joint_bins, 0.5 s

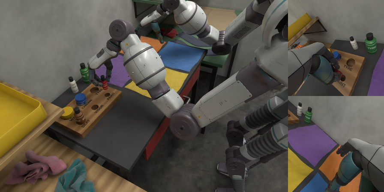R joints 43 26 -9 126 22 -103 22, 643 -241 970, 0 0 -100, 100 0 0, 119, tips 21 -14 152, 30 130 154, 6 130 155. L joints 56 6 -21 106 -16 -114 49, 752 149 966, 1 0 -100, -75 -66 -1, 14, tips 22 -41 153, 30 -72 154, 6 -77 155. Torso joints 482. Base. Camera 306 802 1560, 26 -68 -68, -95 -30 -7

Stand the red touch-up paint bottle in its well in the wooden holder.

128 128 128 128 128 128 128 255 128 128 128 128 128 128 128 128 128 120 128 127 125 126 138 132 0 128 132 129 128 126 128 128 128 128 128 128 128 128
